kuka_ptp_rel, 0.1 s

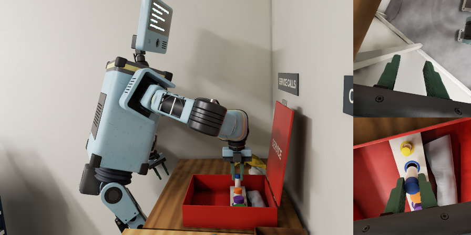R joints 74 80 -78 125 72 -75 -12, 344 -377 859, 0 1 -100, 85 -52 0, 21. L joints -17 32 -27 132 2 -61 -59, 202 182 707, 36 -21 -91, -91 13 -39, 39. Torso joints 461. Base. Camera -239 -1288 1285, 34 93 -16, 93 -36 -6

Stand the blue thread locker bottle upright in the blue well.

R: PTP_REL {A1 -0.23, A2 -0.19, A3 -0.13, A4 -0.25, A5 -0.27, A6 0.26, A7 0.01}
R: GRIP(18.4)
